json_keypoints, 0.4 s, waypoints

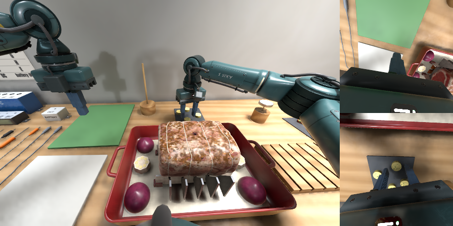R 530 -110 45, 0 1 -100, -26 97 1, 44. L 417 241 153, -1 1 -100, 3 -100 -1, 0. Base. Head -3 34. Camera 118 -5 339, 82 -5 -56, -5 -100 0
{"right": {"points": [529.8, -111.6, 164.7, 538.5, -140.9, 44.4, 521.9, -79.2, 45.1]}, "left": {"points": [418.2, 239.6, 272.8, 417.5, 230.8, 152.7, 416.9, 250.8, 152.9]}, "base": [0.0, 0.0, 0.000], "head": [-0.055, 0.600]}

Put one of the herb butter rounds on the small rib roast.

{"right": {"points": [529.6, -111.4, 141.9, 538.4, -140.7, 21.6, 522.0, -79.0, 22.3]}, "left": {"points": [418.3, 239.6, 272.8, 417.5, 230.8, 152.7, 416.9, 250.9, 152.9]}, "base": [-0.1, 0.0, 0.000]}
